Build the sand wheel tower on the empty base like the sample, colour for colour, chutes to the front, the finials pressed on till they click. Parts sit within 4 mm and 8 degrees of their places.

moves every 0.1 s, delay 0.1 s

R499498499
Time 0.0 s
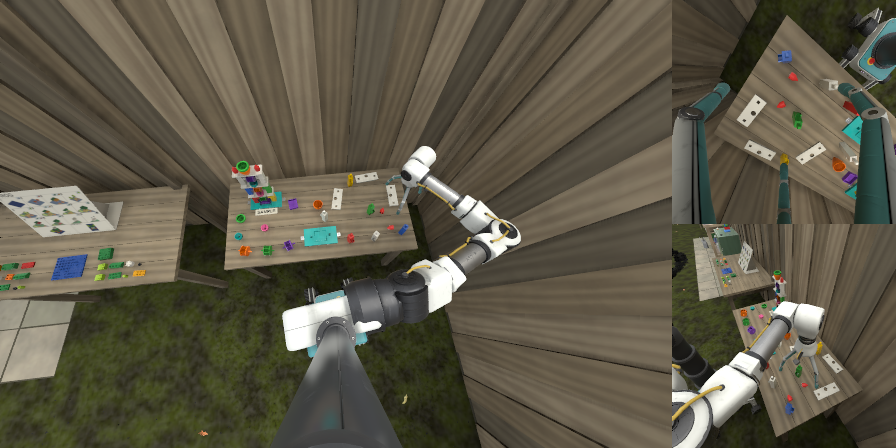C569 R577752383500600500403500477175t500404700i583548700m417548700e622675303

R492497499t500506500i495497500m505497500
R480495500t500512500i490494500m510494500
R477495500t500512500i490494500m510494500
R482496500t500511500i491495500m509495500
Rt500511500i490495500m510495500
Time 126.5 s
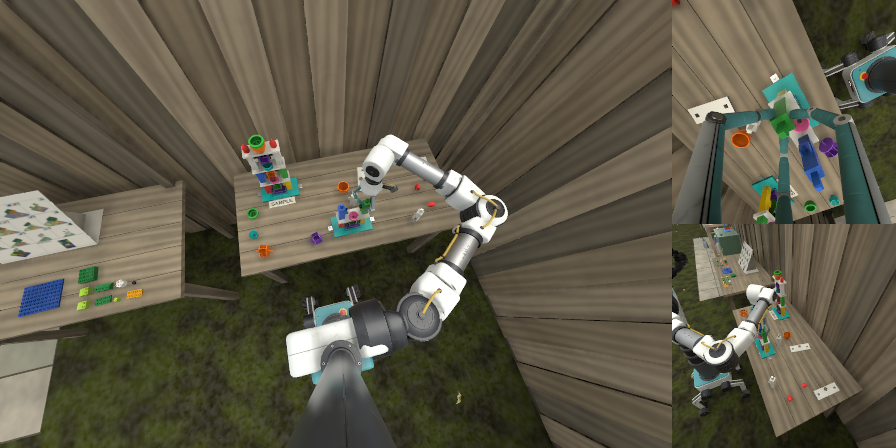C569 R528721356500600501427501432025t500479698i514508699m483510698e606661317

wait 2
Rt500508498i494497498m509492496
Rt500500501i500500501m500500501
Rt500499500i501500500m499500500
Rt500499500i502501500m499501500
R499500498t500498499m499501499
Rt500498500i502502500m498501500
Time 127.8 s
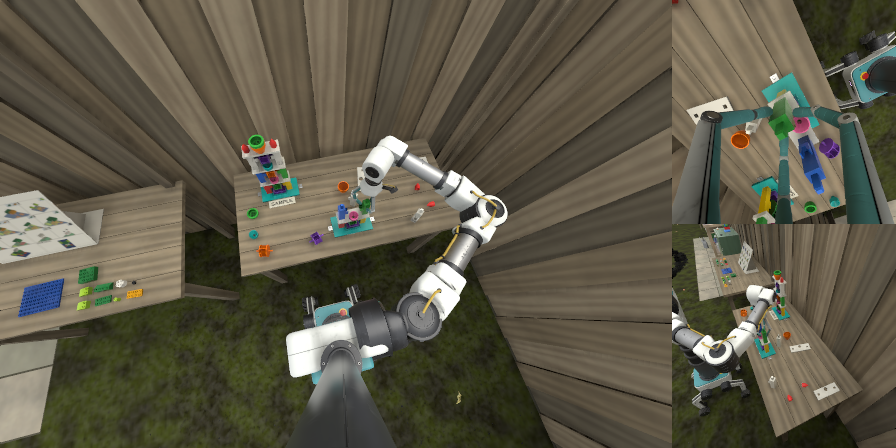C569 R528722356500600501427501432038t500474699i521512699m478513699e606661317

Ri502501500
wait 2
R499496499
R499492499
R499484499
R499474499e500489500
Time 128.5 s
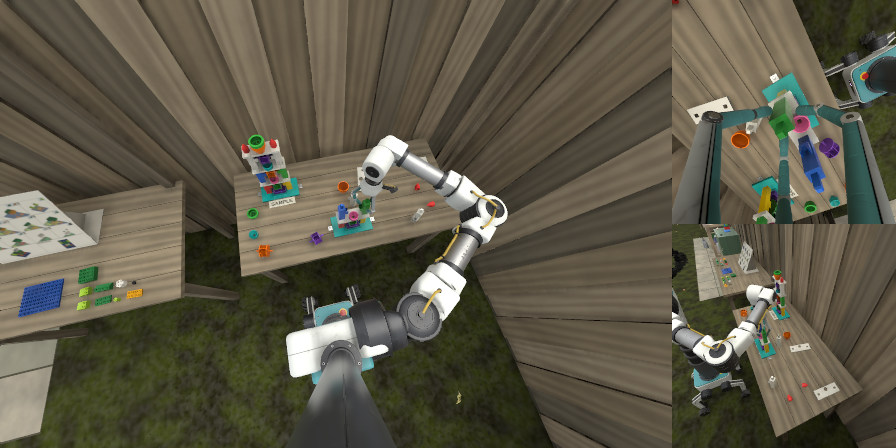C569 R528721356500600501427501432042t500473699i524514700m476514699e606661317

R498464498
R495457496500498500500
R487459492499495500500
R476466488498491500500
R462476483497487500500t500494500i505503500m495503500e475489519
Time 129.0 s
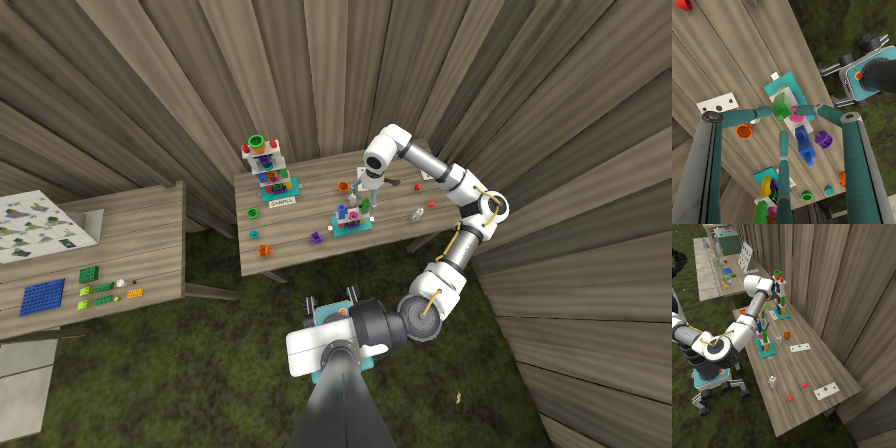C569 R525707355500600500429500430042t500473699i524514700m476513699e602655320

R451486477496483500500t500491500i507504500m493504500e469487522
R442493473495480501500e463488524
R438497471494478502500i503502500e457492525
R437499471494477502500
R437500471495477503500
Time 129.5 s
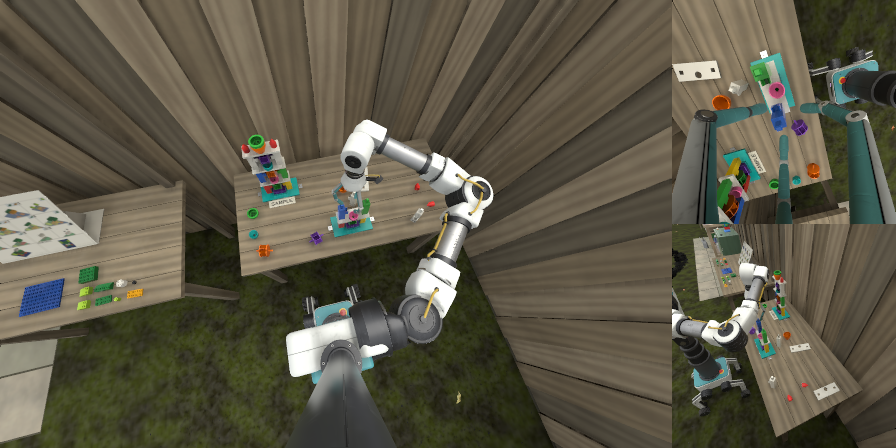C569 R504702345500600494449494414058t500464699i531518700m470517699e586650330

R438504471495477503500
R440509471495477504500
R442518472495477504500
R445526474495477505500
R447534475495477505500
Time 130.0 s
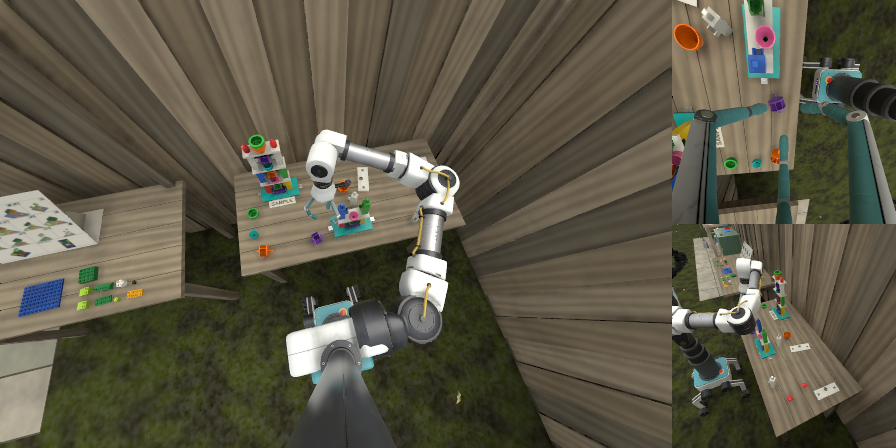C569 R482705335499599487477487404059t500464699i531518700m470517699e569652337

R449538476495477505500
R449540476495478505500
R449540476496478506500
R449541476496478507500
R450541476496478507500
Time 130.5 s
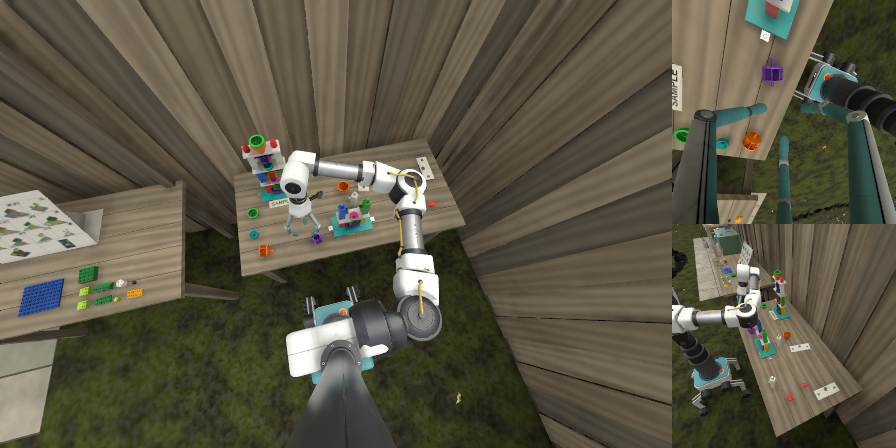C569 R459722324498598478513479403059t500464699i531518700m470517699e546665340

R452539477496479507500
R456536479496481506500
R464529482497484506500
R473521487498488504500
R483513491499493503500
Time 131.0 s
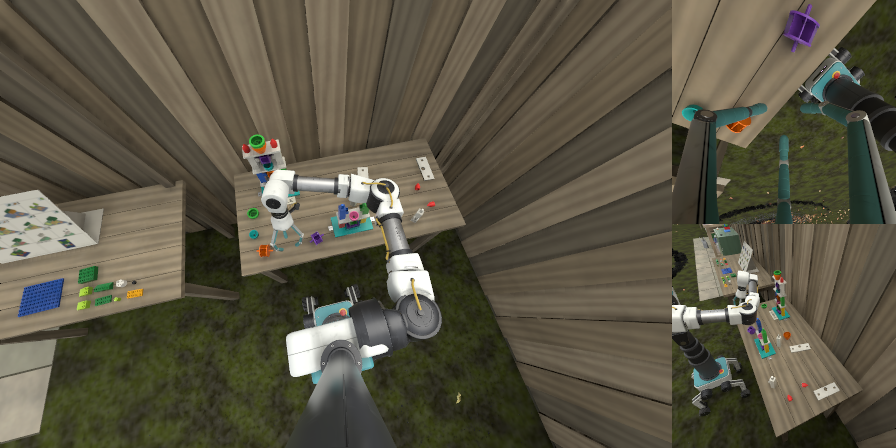C569 R443736316497596472539475411059t500464699i531518700m470517699e533674338

hold
R497502498500499501500
hold
hold
hold
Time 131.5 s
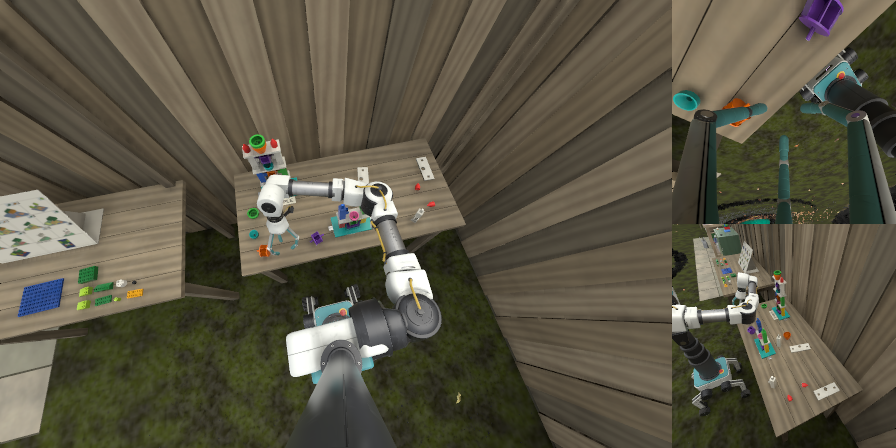C569 R439740314496596471546476414059t500464699i531518700m470517699e530676338

B501499501
B508495505
B520487513
B533478522
B541472529
